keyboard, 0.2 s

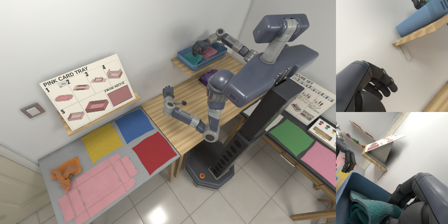R 236 813 1129, -49 83 -27, -72 -56 -40, 8, tips 14 37 123, 21 60 125, 3 60 125, -13 55 121, -28 57 109. L 47 943 840, 10 81 58, 10 57 -81, 35, tips 15 -22 124, 21 -72 126, 4 -72 125, -13 -72 122, -28 -75 109. Base. Camera 1225, 2 81 58, 100 -2 0

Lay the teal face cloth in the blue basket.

R> d13 f11 w9 x8
